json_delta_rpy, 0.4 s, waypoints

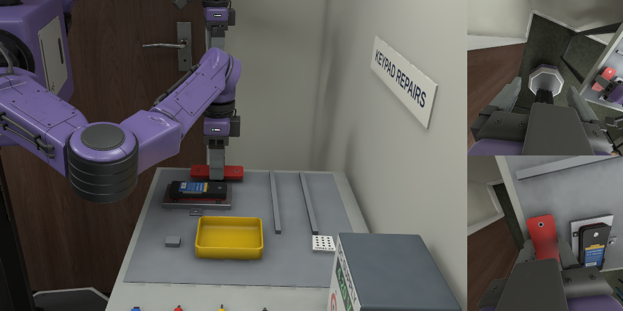R 466 -165 24, 0 0 -100, -16 -99 0, 47. L 489 94 195, 0 0 -100, 0 -100 0, 94. Camera 373 -1024 481, 13 89 -44, 99 -14 2

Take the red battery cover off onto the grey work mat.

{"right": {"position": {"x": 0.2, "y": -0.2, "z": -10.6}, "rotation": {"roll": 0.1, "pitch": -0.1, "yaw": 0.0}, "grip": 0.38}, "left": {"position": {"x": -0.1, "y": 0.0, "z": 0.1}}}
